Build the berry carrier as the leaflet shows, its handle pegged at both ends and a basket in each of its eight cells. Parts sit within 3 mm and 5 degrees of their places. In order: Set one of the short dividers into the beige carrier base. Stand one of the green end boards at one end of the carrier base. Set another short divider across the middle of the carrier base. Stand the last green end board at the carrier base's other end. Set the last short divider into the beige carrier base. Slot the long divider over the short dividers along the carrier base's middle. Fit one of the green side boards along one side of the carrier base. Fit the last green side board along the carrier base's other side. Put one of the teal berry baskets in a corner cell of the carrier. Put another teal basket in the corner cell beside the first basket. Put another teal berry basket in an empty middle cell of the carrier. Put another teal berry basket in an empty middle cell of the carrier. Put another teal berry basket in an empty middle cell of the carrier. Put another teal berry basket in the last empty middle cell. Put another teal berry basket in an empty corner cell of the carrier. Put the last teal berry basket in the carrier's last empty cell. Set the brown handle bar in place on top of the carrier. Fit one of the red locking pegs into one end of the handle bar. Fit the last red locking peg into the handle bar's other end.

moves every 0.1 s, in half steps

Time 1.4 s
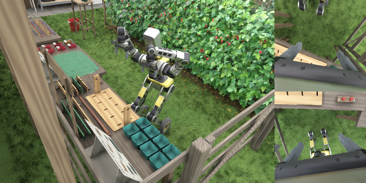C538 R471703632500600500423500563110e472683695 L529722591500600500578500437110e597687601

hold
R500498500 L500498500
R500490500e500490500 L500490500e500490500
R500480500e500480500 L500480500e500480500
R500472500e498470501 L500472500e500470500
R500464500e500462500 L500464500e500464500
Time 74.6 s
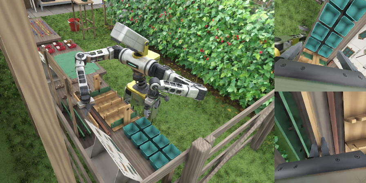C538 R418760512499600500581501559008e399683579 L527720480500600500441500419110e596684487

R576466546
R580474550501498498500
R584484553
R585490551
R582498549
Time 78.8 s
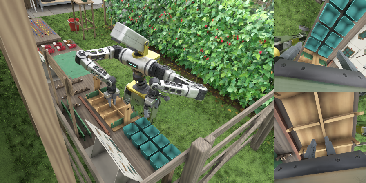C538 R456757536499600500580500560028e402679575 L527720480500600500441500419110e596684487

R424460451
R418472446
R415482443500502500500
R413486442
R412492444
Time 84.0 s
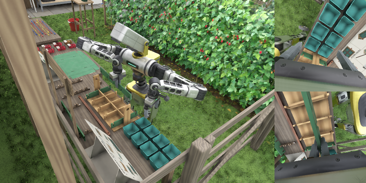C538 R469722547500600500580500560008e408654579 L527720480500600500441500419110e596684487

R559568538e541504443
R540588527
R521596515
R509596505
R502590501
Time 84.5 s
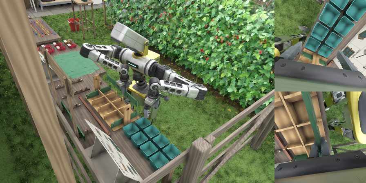C538 R481747554500600500580500560008e416662564 L527720480500600500441500419110e596684487

R500568500
R500544500
R500522500
hold
hold
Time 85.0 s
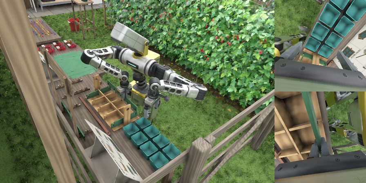C538 R481758555500600500580500560008e418669560 L527720480500600500441500419110e596684487

hold
R500514500
R500530500500500503500
R500538503e513520485
R502538501e511520486
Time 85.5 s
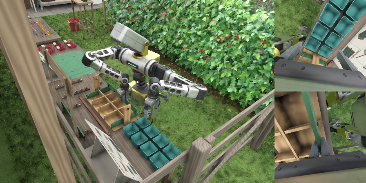C538 R481765555499600500580501560008e419672558 L527720480500600500441500419110e596684487

R500536500e506524489
R500534500e505524491
R499530502e502522494
R500526500500500500500e505518494
R500514500
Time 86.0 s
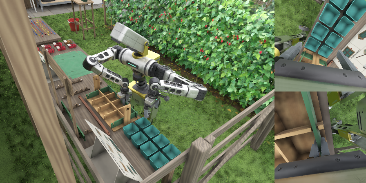C538 R481773555499600500580501560008e421678555 L527720480500600500441500419110e596684487

R500504500
hold
hold
R500500500500500500520
hold
hold
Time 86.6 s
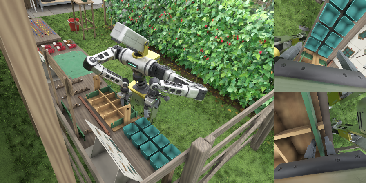C538 R481773555500600500580501560028e421679555 L527720480500600500441500419110e596684487

hold
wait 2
R500482500
R500460500
R497440497
R486428491
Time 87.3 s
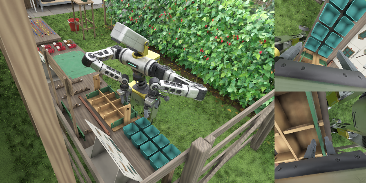C538 R481765554500600500580501560028e419673557 L527720480500600500441500419110e596684487

R461432478
R437442464
R420456453
R414466448
R412474446e462488556
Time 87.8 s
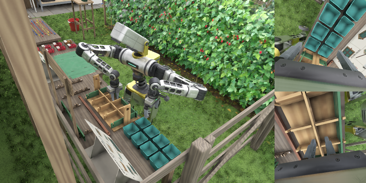C538 R461749543500600500580500560028e406663574 L527720480500600500441500419110e596684487

R411480445e468496549
R409484444e477502538
R408490445
R408492445500502500500
R409494447
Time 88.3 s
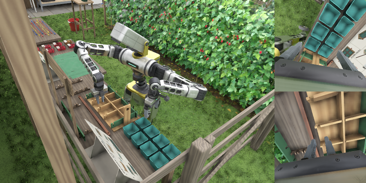C538 R435746528500600500581500559028e400664584 L527720480500600500441500419110e596684487

R409498444
R409502444
R408506445
R409510447
R411516445
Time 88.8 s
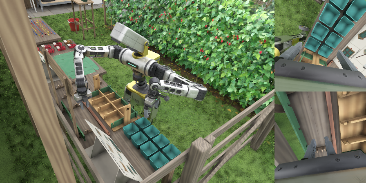C538 R410747513501600500581499559028e399671582 L527720480500600500441500419110e596684487

R412522444e517530460
R418532449
R430540456
R454544471
R479538485
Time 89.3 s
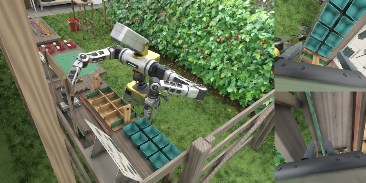C538 R392757502501600501581499559028e404683571 L527720479500600500441500419110e596684487

R492522494
hold
hold
hold
R503514500
R503532500500502500500
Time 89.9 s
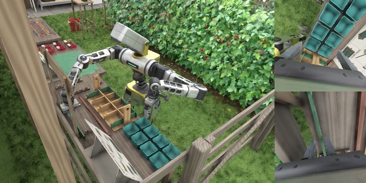C538 R391760502500600500581500559028e405685570 L527720480500600500441500419110e596684487

R503546500
R501550498
R500544500
R500534500
R500520500
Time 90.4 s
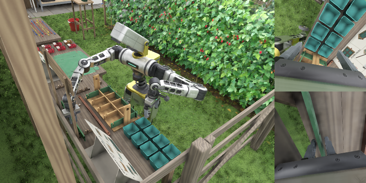C538 R391772502500600500581500558028e407692568 L527720480500600500441500419110e596684487

R500506500
hold
R500498500500500500472
hold
R500500500
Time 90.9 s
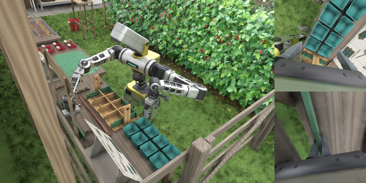C538 R392772502500600500581500558007e407693568 L527720480500600500441500419110e596684487

hold
hold
hold
R500484500
R500466500
R505450504
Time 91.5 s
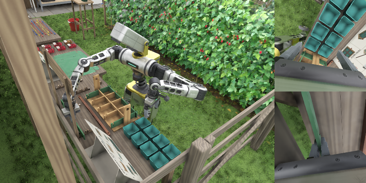C538 R392767502500600500581500558008e406691568 L527720480500600500441500419110e596684487

R514444509
R536446522
R558454537
R573464547
R579472552500498500500e484454536
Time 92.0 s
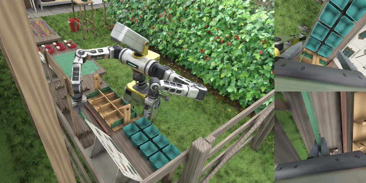C538 R406755510500600500581501558008e400678578 L527720480500600500441500419110e596684487

R582480551e490460528
R584486553e493468525
R584492553e496474517
R582498551501498498500e500480510
R577508548e502490501
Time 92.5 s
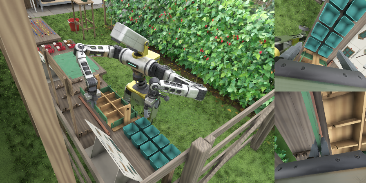C538 R428753525500600499580501560008e398670584 L527720480500600500441500419110e596684487

R568516543e505494494
R547522531
R523524516
R511516506
hold
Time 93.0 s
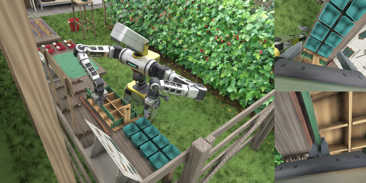C538 R437758530500600500580500560008e399670582 L527720480500600500441500419110e596684487

hold
hold
R500514500
R501530498502500501500
R501540498
R500540500
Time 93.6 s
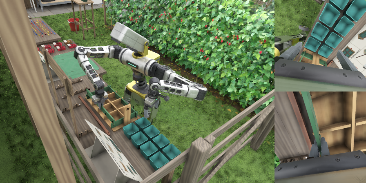C538 R438763530500600501580500560008e399673580 L527720480500600500441500419110e596684487

R500538500
R500534500
R502530501
R500526500
R500516500
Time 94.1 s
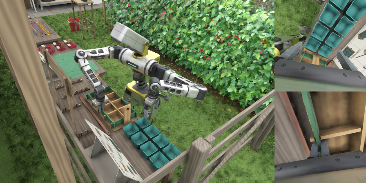C538 R438772530500600500580500560008e400679577 L527720480500600500441500419110e596684487

hold
hold
R500502500500500500520
hold
hold
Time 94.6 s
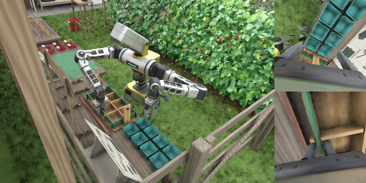C538 R438773530499600500580500560028e400679577 L527720480500600500441500419110e596684487

hold
hold
hold
hold
hold
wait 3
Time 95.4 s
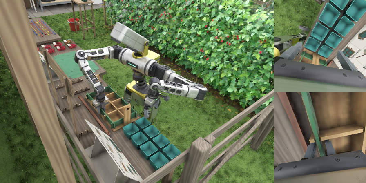C538 R438773530499600500580500560028e400679577 L527720480500600500441500419110e596684487

R500480500
R499456502
R493430505
R487412513e491446536
R470410530e485442560
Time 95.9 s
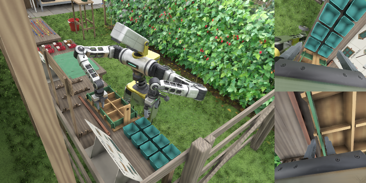C538 R436759531499600500580501560028e398671583 L527720480500600500441500419110e596684487

R455416546
R443424554
R438432560
R434438565
R431442565
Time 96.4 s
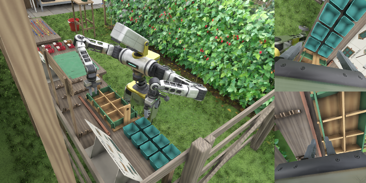C538 R421738547500600500580501560028e393662610 L527720480500600500441500419110e596684487

R429448568e499502605
R427452570e505508605
R426456571500500500500e510520598
R423460572e513528591
R423468572
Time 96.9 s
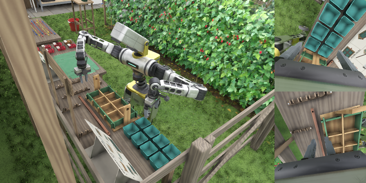C538 R401724566500600499580501560028e395667639 L527720480500600500441500419110e596684487

R429476568
R444486553
R461494535
R479498516
R493500505
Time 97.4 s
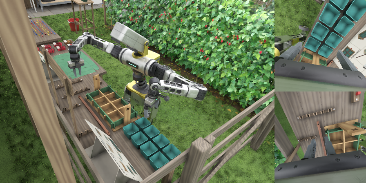C538 R389721579500600499580500560028e398674650 L527720480500600500441500419110e596684487

hold
hold
B499500499
B490500490
R500500500 B475501473
L502498504 B461501458
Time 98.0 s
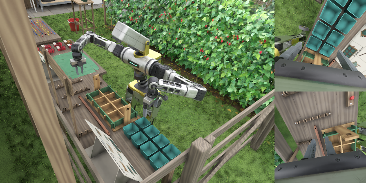C538 R393721590500600500583500555028e404674658 L525721484500600501437500422110e596684488

R504498508 B455502452
B459502456
B472501469
L498502496 B488500487
R495502493501500498500 L498502496
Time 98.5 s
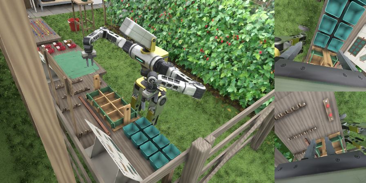C538 R405721616499600499589501545028e427674685 L525720495500600500428500430110e594684490

hold
hold
hold
hold
R500500500
hold
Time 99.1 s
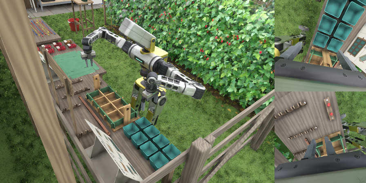C538 R405721615500600500589500546028e426674684 L524720494500600500429500430110e594684490

hold
L489510496502500501485
L474524490503502502500
L457540483506504506500
L443552479510506510500
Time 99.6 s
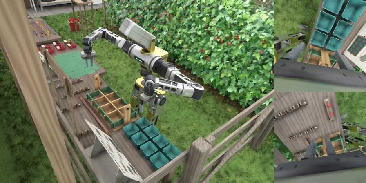C538 R405721615500600500589500545028e426674684 L519725492498600503428500431095e591684488

L436560475514510515500
L433564471518512517500
L438568472520510518500
L443572475518510517500
L454574476516510516500
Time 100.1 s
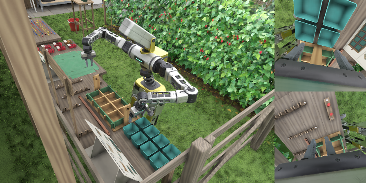C538 R405721615500600500589500545028e426674684 L502744485485597521421501439095e582686484

L463570479514508512500
L476556486508504507500
L486536492502502504500
L493516496501500503500
hold
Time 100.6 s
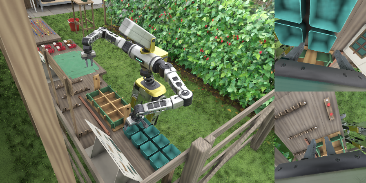C538 R405721615500600500589500545028e426674684 L496756482480594528419500442095e576690482

L500500500
hold
L500502500e497492498
L500516500
L501532503
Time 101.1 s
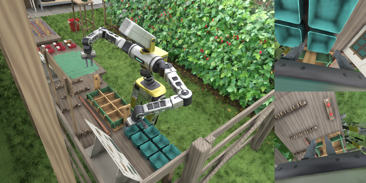C538 R405721615500600500589500545028e426674684 L496759482480594528419500442095e576690482

L502538504
L502532501
L500518500
hold
hold
L500500500498500499497
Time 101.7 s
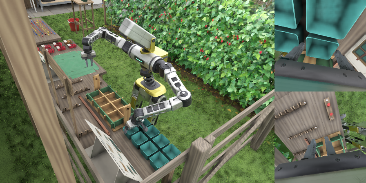C538 R405721615500600500589500545028e426674684 L496765482480594528419500442095e575692481

L500500500500500500496
hold
L501500498500500500497
hold
L500500500500500500497
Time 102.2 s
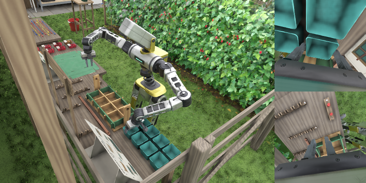C538 R405721615500600500589500545028e426674684 L496765482480594528419500442088e575692481

hold
L500500500500500500497
hold
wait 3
L500480500
L500458500
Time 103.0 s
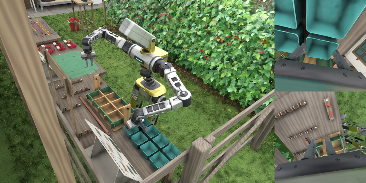C538 R405721615500600500589500545028e426674684 L496763482480594528419500442084e575691481

L500432500
L500410500
L500400500
L500396500
L499394502
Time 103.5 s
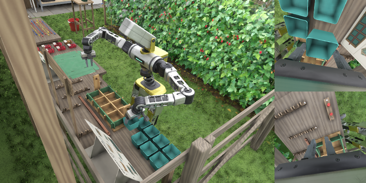C538 R405721615500600500589500545028e426674684 L496739482480594528419500442084e578686482

L499396502e496472500
L500404500e494472499
L495414504e488476498
L479432525
L463448546
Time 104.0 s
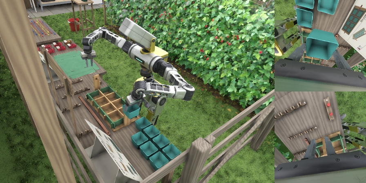C538 R405721615500600500589500545028e426674684 L494714484480594528419500442084e574679481

L446468563
L434484575
L431494581e435480493
L431500581e433480496
L433504582e429484499
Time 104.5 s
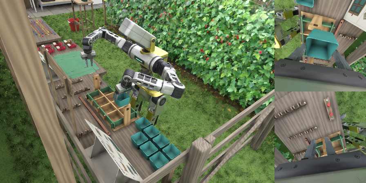C538 R405721615500600500589500545028e426674684 L477709505480594528419500442084e558674479

L432510579500498500500e425486503
L432514579e422486508
L432516579
L432518579501500503500
L434522580
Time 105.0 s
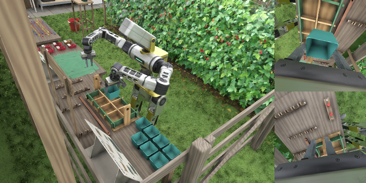C538 R405721615500600500589500545028e426674684 L459713527480594527419500441084e535671483

L435524578
L434528575e417498536
L436532576e422498541
L436534576e424508544
L437538575502498501500e422514552
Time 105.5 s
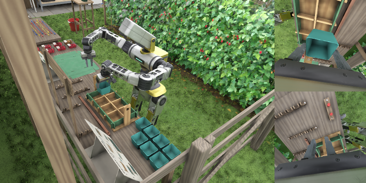C538 R405721615500600500589500545028e426674684 L441721549480594528419500441084e512672493

L437542570e431518553
L441550568e436520556
L445558565e439528559
L452566556
L462570543
